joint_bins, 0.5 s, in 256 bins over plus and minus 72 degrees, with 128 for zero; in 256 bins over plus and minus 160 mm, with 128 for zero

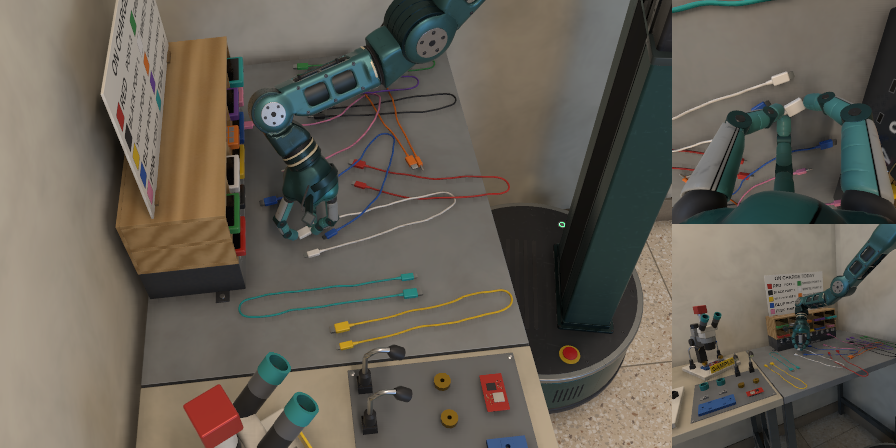R joints -30 41 41 32 -102 52, 464 292 37, 7 5 -100, 93 -38 4, 19, tips 0 -9 153, 30 17 153, -8 5 152. Torso joints 703. Base. Camera 245 1081 1058, 13 -61 -78, -99 -14 -6

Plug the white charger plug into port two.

128 128 128 128 128 128 0 128 128 127 121 123 129 128 128 127 128 128 128 128
